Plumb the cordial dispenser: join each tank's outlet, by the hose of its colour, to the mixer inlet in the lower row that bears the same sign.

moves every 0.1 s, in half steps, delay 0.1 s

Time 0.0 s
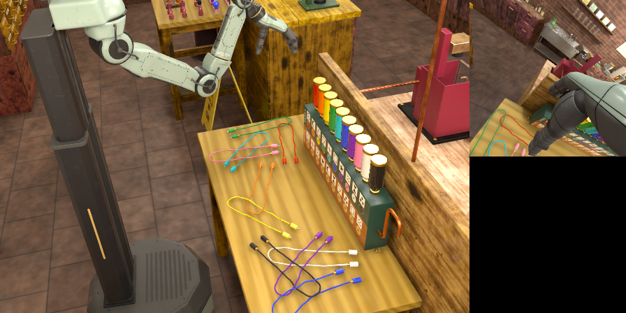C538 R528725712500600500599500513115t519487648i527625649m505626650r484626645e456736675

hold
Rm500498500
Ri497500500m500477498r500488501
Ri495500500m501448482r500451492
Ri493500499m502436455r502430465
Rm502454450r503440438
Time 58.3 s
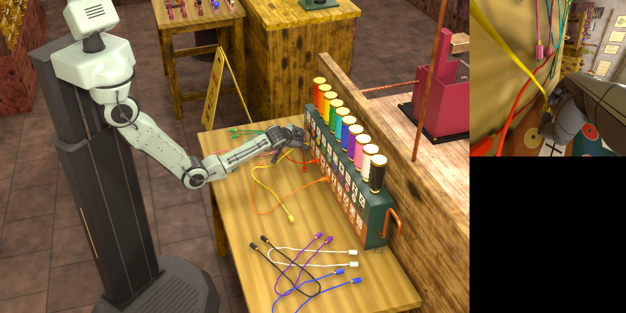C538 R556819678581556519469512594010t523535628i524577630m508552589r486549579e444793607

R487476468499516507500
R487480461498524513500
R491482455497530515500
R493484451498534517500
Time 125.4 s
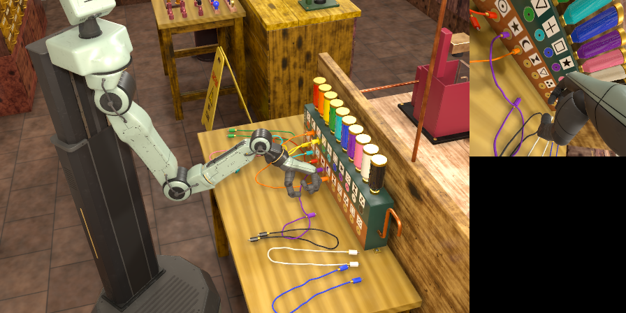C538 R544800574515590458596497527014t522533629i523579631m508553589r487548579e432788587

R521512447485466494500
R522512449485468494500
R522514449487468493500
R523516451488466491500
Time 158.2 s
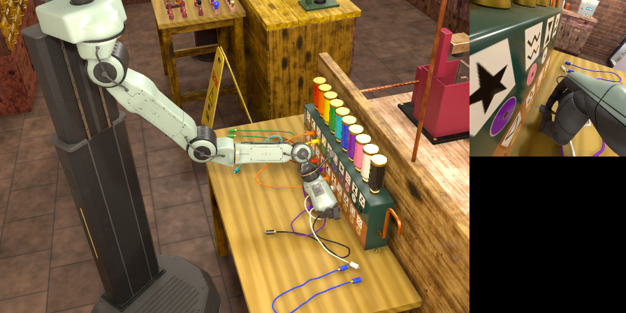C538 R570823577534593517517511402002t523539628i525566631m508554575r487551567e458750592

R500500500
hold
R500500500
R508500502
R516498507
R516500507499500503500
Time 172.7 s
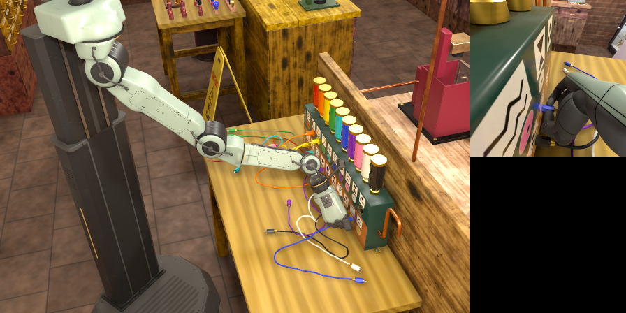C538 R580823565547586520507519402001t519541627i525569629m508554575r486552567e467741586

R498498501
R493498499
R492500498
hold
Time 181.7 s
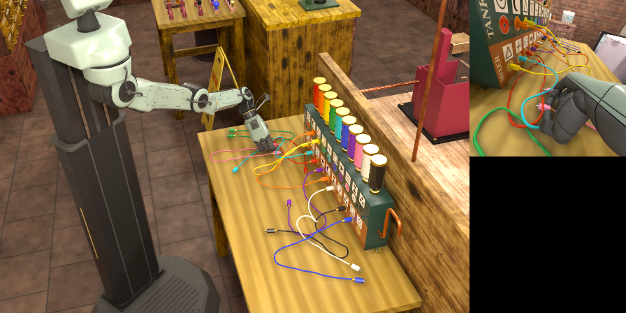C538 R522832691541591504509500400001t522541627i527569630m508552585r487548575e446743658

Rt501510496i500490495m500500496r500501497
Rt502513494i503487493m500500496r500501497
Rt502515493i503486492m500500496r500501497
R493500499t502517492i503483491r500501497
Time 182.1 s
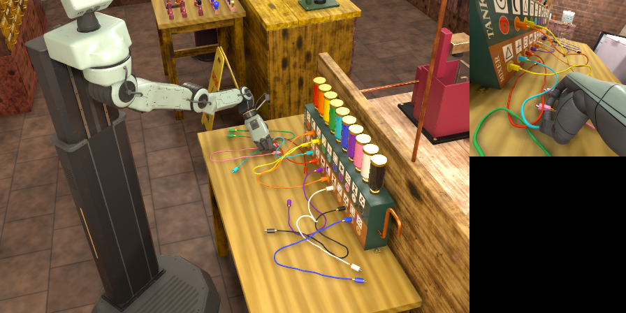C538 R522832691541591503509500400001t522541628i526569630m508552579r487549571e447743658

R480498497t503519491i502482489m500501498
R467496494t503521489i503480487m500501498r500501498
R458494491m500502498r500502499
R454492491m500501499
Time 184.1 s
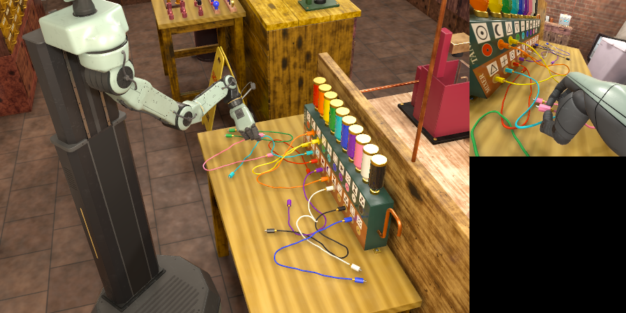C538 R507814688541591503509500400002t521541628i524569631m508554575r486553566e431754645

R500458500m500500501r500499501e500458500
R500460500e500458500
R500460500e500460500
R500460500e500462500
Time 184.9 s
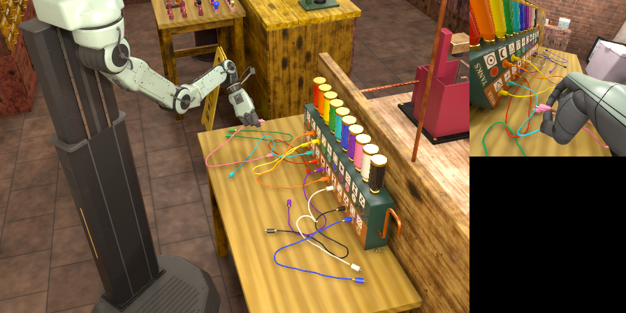C538 R507797689541591503509500400002t521541628i525569631m508554576r486552567e432736645

R500460500e500460500
R500470500e501460502
R500482500e501466502
hold
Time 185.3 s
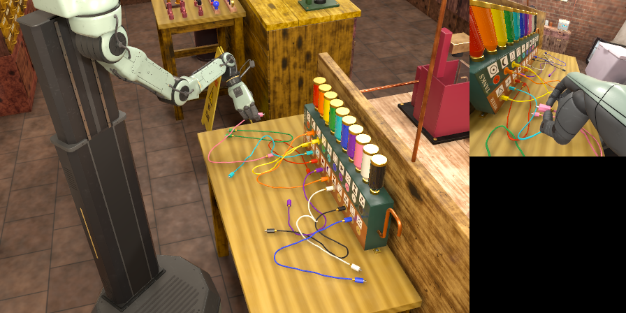C538 R507789688541591503509500400002t521541628i525569631m508554576r486552567e432727645

hold
hold
hold
hold
R492494498500492500500
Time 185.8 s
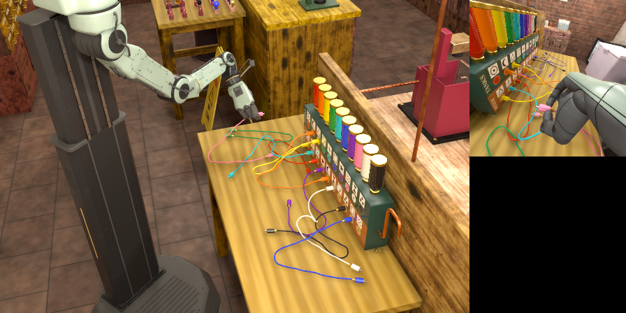C538 R507789689541591503509500400002t521541628i525569631m508554576r486552567e432725645

R485490497500482500500
R478488494500476500500t503511495i502489493
R472486491501470502500t503510496i502490494
R467484486500466500500t502511495i502489494
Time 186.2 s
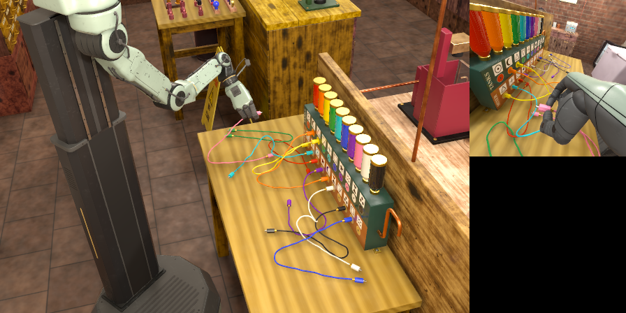C538 R504787688540591508520500402002t521541628i524569631m508554576r486552567e427731639

R464482481500464500500t503514494i503487493
R459480477500464500500t503516493i503485491
R455478473500464500500t503518492i503483490
R447476463500466500500t503519490i502481488
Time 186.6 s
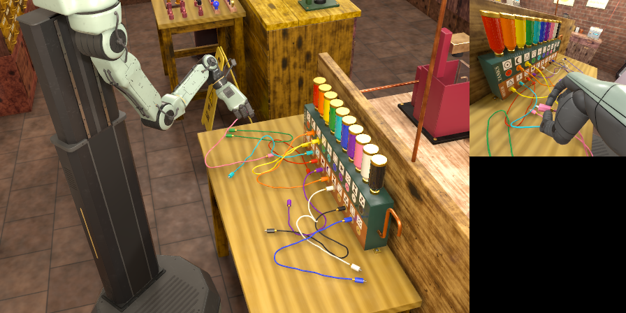C538 R496783685536591519546500411001t521541628i526569631m508554576r486552567e416741625

R442474454500468500500t504521489i503479487
R444476437500474500500
R449478421500482500500
R456480410500488500500
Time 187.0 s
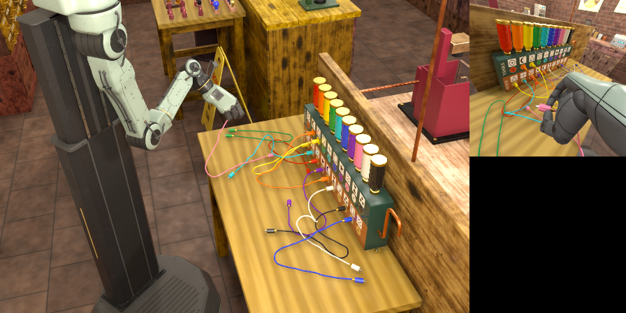C538 R484777674530592527566500425001t521541628i524568630m508554576r486552567e405748606

R466484402500492500500
R473490398
R479494397499498498500
R484496399499502498500
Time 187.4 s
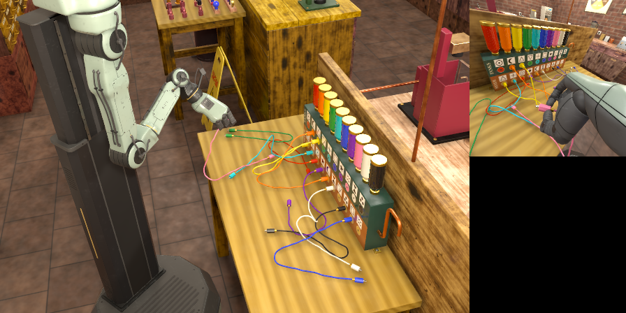C538 R476774653528591529571501430001t521541628i524568631m508554576r486552567e394750585

R488498397498510501500
R491500395498518501500
R495502397499524498500
R500502397499530498500
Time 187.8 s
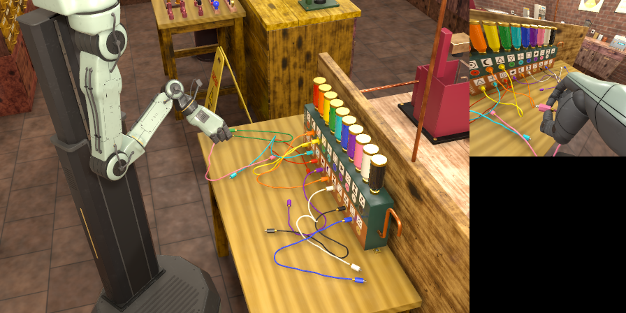C538 R473773630530591527567501425001t521541628i524568631m508554576r486552567e382748570

R501500396498534501500
R507500398498536501500
R512502404497538499500
R513504413496538500500
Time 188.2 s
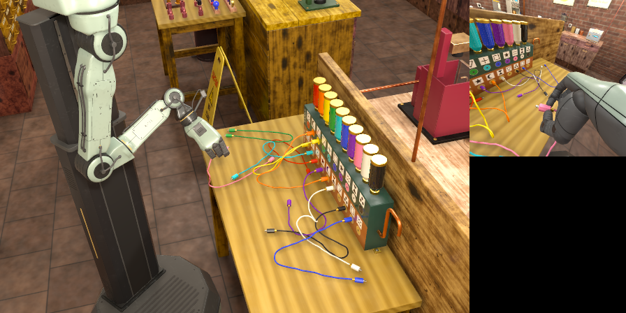C538 R473773607535591520547501412001t521541628i524568631m508554576r486552567e371745568

R513506421497538502500
R516508427497538504500
R518510426497540504500
R519512419497538502500
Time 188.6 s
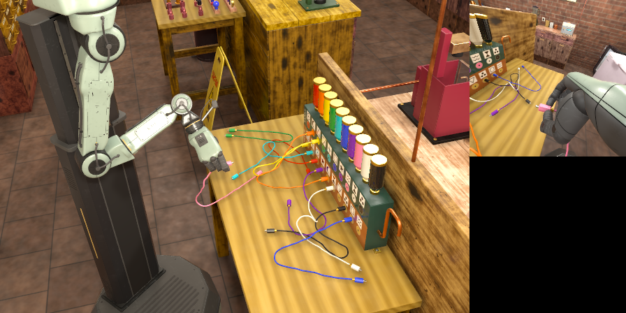C538 R476774588538592509521501402001t521541628i524568631m508554576r486552567e370746575

R521514410498534501500
R520514404498528501500
R519512402498520501500
R518512401498516501500
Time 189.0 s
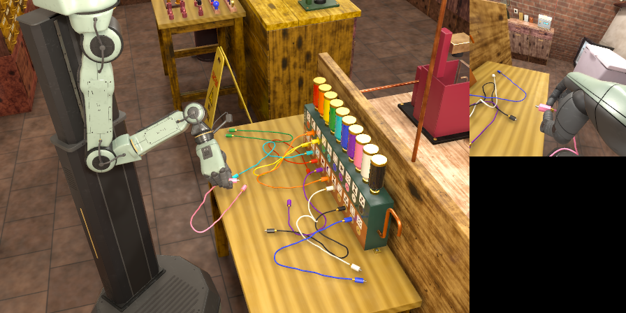C538 R480777568537593500496501400001t521541628i524568631m508554576r486552567e374748584

R518514401497514499500
R518514401497512499500
R519516400497510499500
R520516397497510499500
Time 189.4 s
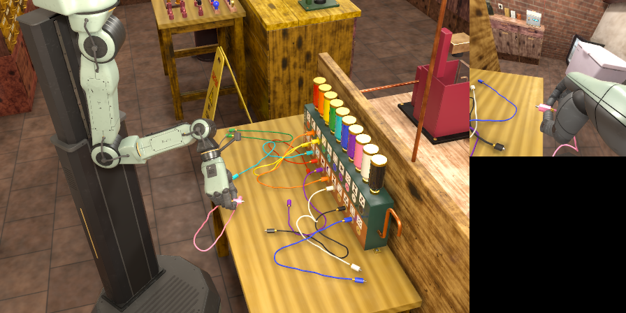C538 R484780546537593496487501401001t521541628i524568631m508554576r486552567e380749590

R520516397497510499500
R520516397497510499500
R523518398498510501500
R528518399498510501500
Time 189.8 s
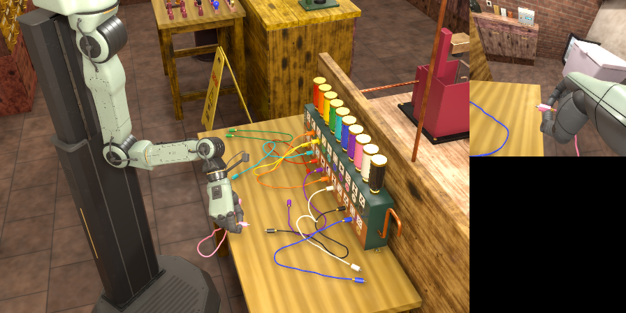C538 R488784524537593493480501402001t521541628i524568631m508554576r486552567e391750590

R536518400497510499500
R538518405497508499500
R538516417498506501500
R532512434498506501500
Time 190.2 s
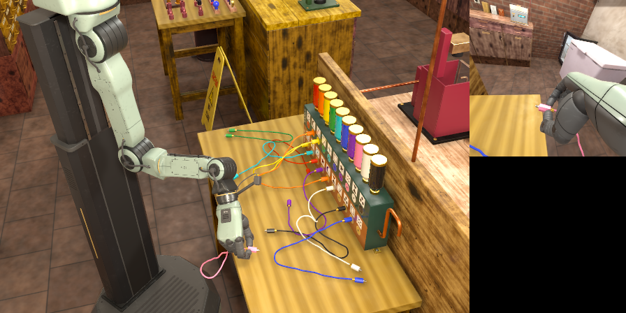C538 R494788502536593491474501404001t521541628i524568631m508554576r486552567e405750582

R524508450497506499500
R518504467
R511502482
R505500493t504519490i504482489
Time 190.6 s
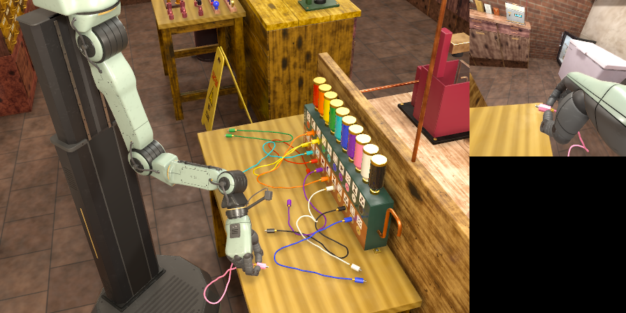C538 R500791490536593489471500404001t521541628i524568631m508554576r486552567e414748576

Rt504515493i503485492m500500499r500501499
R502500499t503511495i502489494m500501498
Rt503510496i502490495m500500499
hold
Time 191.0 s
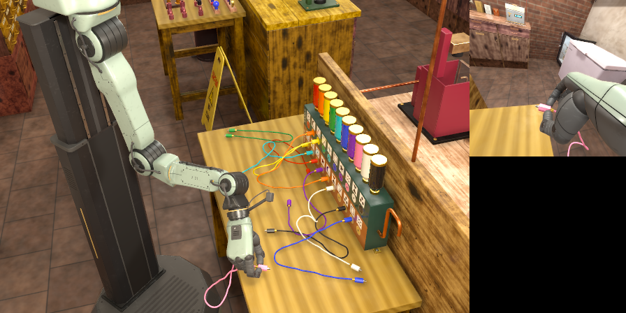C538 R500791489536593489470500404002t521541628i524569631m508554575r486552566e415748575

Rm500499501r500500501
R505496504
R518488515
R532478528
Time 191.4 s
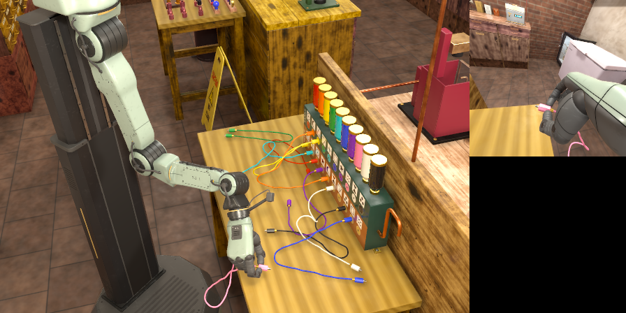C538 R501791490536593489470500404002t522541628i525569631m508554575r486553567e415748575

R546476545502498499500
R558476559502494499500
R566478568502490499500
R572482574503486498500r500499500
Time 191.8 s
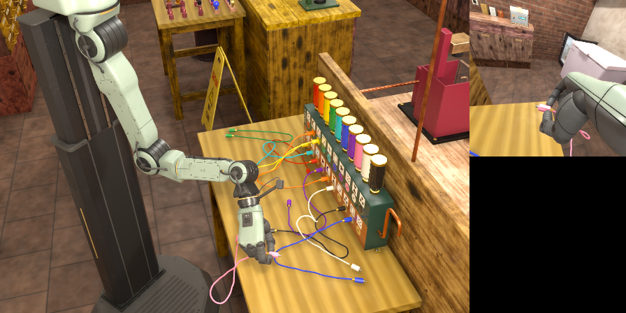C538 R511786499537593490472500404002t522541628i525569631m508554575r486553567e419747576

R574490575505484497500t502513494i502488493m500500501
R575500573504486495500t503515493i503486492
R577512572504486495500t502513494i502488493
R576520570505486497500t503515493i502486492
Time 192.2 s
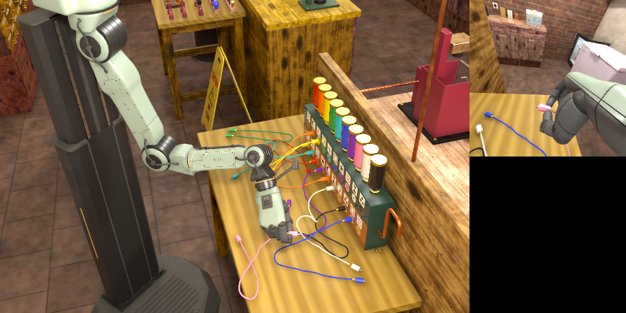C538 R527783516539592496482503402001t521541628i525569631m508554576r486552567e426745578

R577528567505486497500t503517492i501484491
R576534565504486495500t504519490i504482489
R575534564504486495500t504521489i503480488
R575534561505486497500t504522488i500480487
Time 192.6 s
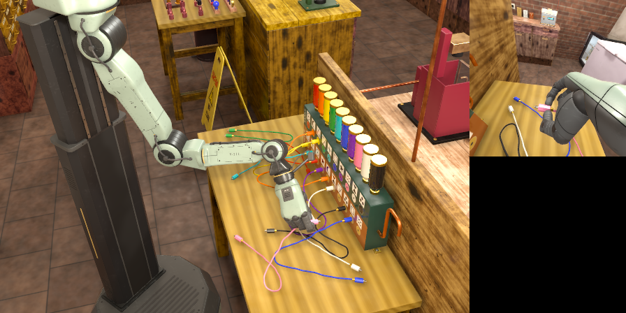C538 R544789532541591503493506400001t521541629i528568631m508554576r486552567e435742580

R581534558503486498500i503480487
R584532552503486498500
R579528538505486497500
R570522523504486495500
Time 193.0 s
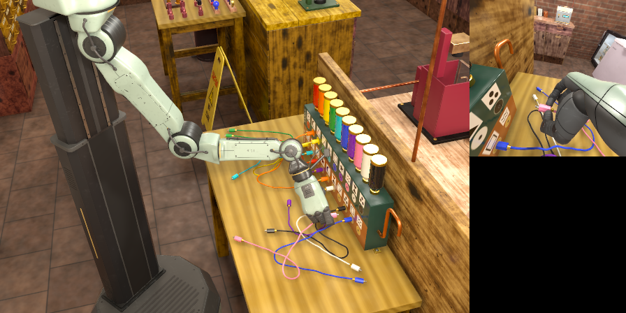C538 R562797545542590509503509400001t520541628i525568631m508554576r486552567e448736581

R552514512503488496500
R535506505503492498500
R519502501
R506502499
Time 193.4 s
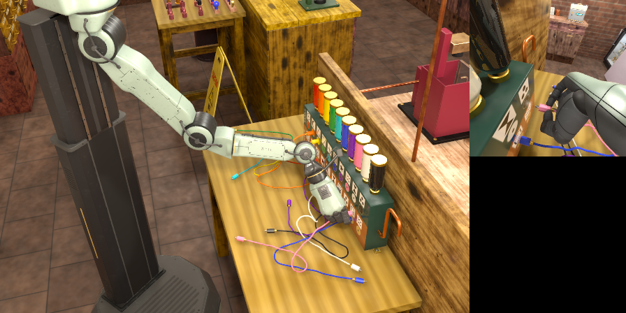C538 R574801549542589516512511401001t520541628i525568631m508554576r486552567e459728580

Rt505520489i503482489
Rt505516492i503486492m500501499r500501499
Rt504511495i501489495m500501498
R500500500t504510495i499490495
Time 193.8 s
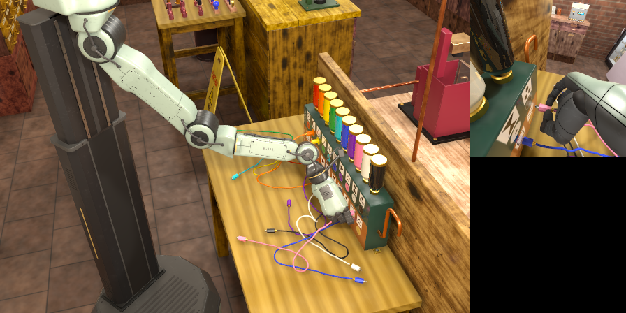C538 R575801549543589516512512401001t521541628i528568631m508554576r486552567e461727580

Rm500499500
R500504500r500499501
R500514500e500516500
R500530500e497536499
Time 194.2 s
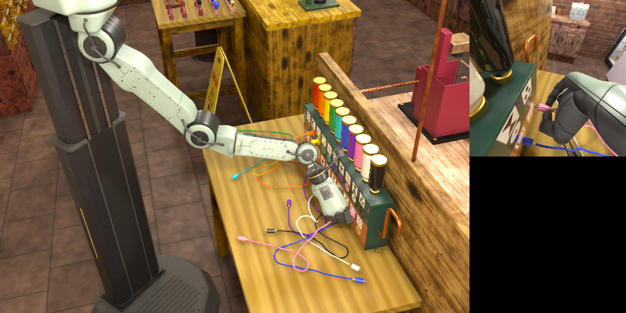C538 R575801549543589516512512401002t522540628i525569631m508554575r486552566e461727580

R500544500e500544500
R502552499e502540499
R502550499e502540499
R500544500e500542500
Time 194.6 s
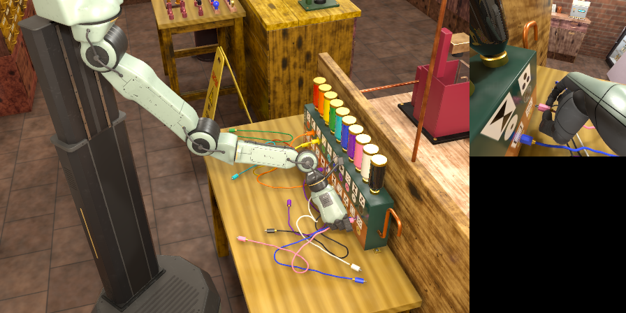C538 R575811549542589516512512401002t523540628i525569631m508554575r486552567e461735580

R500540500e498542501
R498542501e498542501
R500536500e497544499
R500522500e494542501
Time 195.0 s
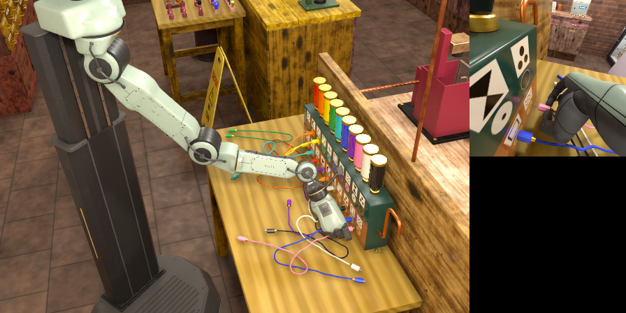C538 R575821549543589516512512401002t523540628i525569631m508554575r486552567e461744580

Re496522500
hold
hold
hold
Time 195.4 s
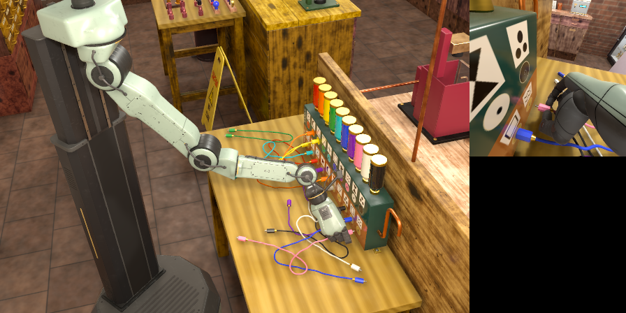C538 R575823549543589516512512401002t523540628i525569631m508554575r486552567e460750580

hold
R510502501499496503500
R517500502499494503500
R517498502t502512495i501489493m500500501
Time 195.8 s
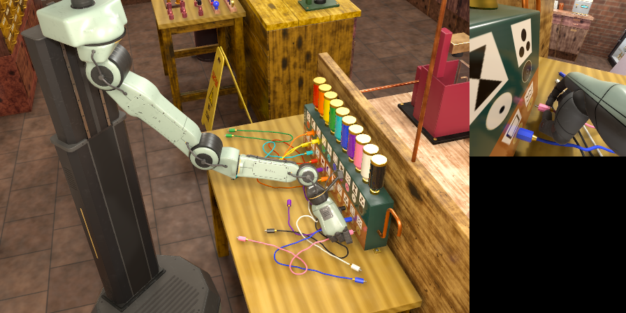C538 R577824550541590516514512402002t523540628i525569631m508554575r486552567e462748580

R510500501t502511496i501490494
R508500502
R508498502
R505498502
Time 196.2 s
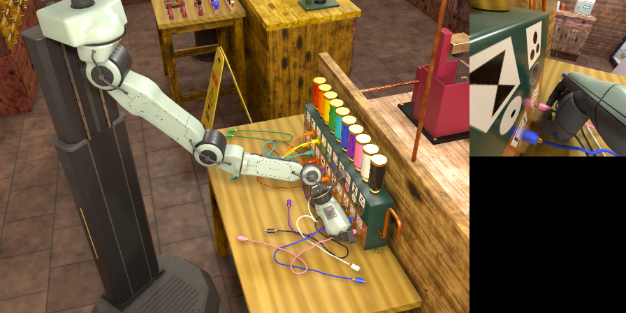C538 R579823550541590517515512402002t522541628i524569631m508554576r486552567e465745580

R506500503501504497500t502512495i502489494
R509500504t503514494i503487492
R510498506501502497500t503516493i503485491
R510498506501502497500t504518492i503483490
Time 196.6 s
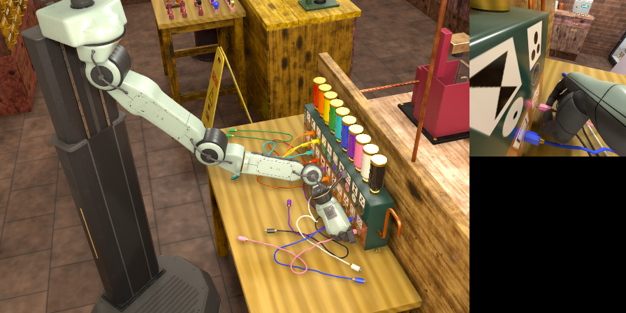C538 R580824550542589516513512402001t521541628i526569631m508554576r486552567e467744580

R512498505t504519490i502481488
R513498507499502498500t505521489i503479487
R516498507i504480488
R516498507501502497500
